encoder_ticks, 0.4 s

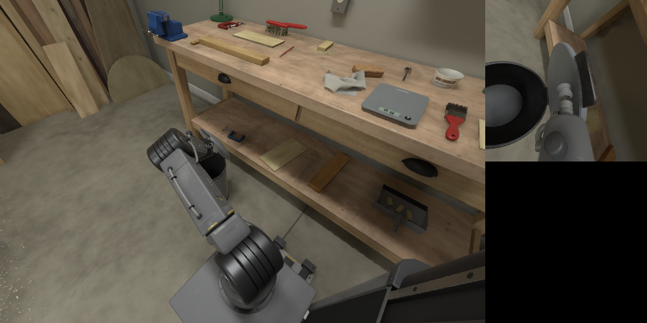R joints 6 69 -30 83 15 -27 140, 666 -362 556, 67 -60 -43, -2 -60 80, 40. Torso joints 216. Base. Camera -8 94 1269, 44 -49 -75, -74 -67 0
2119,2838,1703,2996,2218,1744,3642,40,216,0,0,2048

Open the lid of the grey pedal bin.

2240,2820,1749,2905,2071,1846,3660,40,216,0,0,2048
